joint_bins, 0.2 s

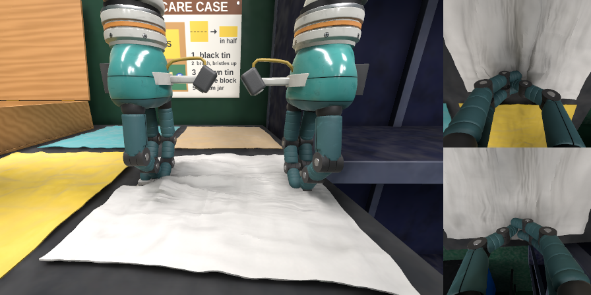R joints 133 63 -100 130 97 -69 94, 389 -105 15, 0 0 -100, 100 -3 0, 0, tips 0 -7 142, 12 -2 145, -12 7 144. L joints 118 60 -81 127 -88 82 -88, 399 88 17, 1 0 -100, -100 3 -1, 0, tips 0 -3 139, 12 0 143, -12 0 143. Torso joints 324. Base. Head 0 17. Camera 181 0 120, 96 0 -29, 0 -100 0

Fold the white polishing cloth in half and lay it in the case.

128 128 128 128 128 128 128 0 128 129 128 128 128 128 128 126 128 128 128 128 128 128 128 128 0 128 128 128 128 128 128 128 128 128 128 128 128 128 128 128
